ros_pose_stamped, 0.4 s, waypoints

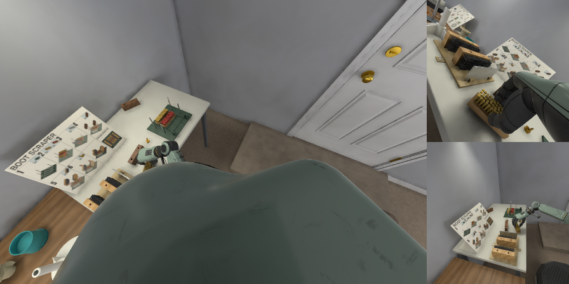R 550 138 52, 19 21 -96, 51 81 28, 29, tips 21 32 148, 27 81 149, 5 79 149, -16 77 145. Base. Camera 84 -35 890, 39 -26 -89, -55 -83 0
pose: {position: {x: 0.5497, y: 0.1381, z: 0.0516}, orientation: {x: 0.277, y: 0.950, z: 0.127, w: 0.062}}
gripper: {position: 0.0286}
thumb: {thumb_x: 0.0210, thumb_y: 0.0323, thumb_z: 0.1483}
index: {index_x: 0.0267, index_y: 0.0812, index_z: 0.1493}
middle: {middle_x: 0.0048, middle_y: 0.0788, middle_z: 0.1492}
ring: {ring_x: -0.0162, ring_y: 0.0771, ring_z: 0.1449}
base: {forward: 0.0000, left: 0.0000, turn_left: 0.000}

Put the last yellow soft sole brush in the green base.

pose: {position: {x: 0.6190, y: 0.0553, z: 0.1585}, orientation: {x: 0.331, y: 0.934, z: 0.111, w: 0.074}}
gripper: {position: 0.0140}
thumb: {thumb_x: 0.0221, thumb_y: 0.0653, thumb_z: 0.1363}
index: {index_x: 0.0265, index_y: 0.0616, index_z: 0.1434}
middle: {middle_x: 0.0055, middle_y: 0.0681, middle_z: 0.1454}
ring: {ring_x: -0.0162, ring_y: 0.0730, ring_z: 0.1439}
base: {forward: -0.0001, left: 0.0000, turn_left: 0.000}
